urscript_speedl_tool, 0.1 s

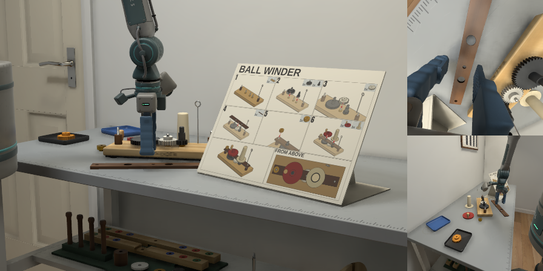R -143 315 1619, 0 100 8, 1 -8 100, 53. Base. Camera 367, 0 18 98, 100 1 0

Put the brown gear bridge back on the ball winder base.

speedl(in_tool([-0.004, -0.009, 0.078, 0.00, 0.00, 0.00]), a=5)
rq_move(105)
set_base([0.000, 0.000, 0.00])
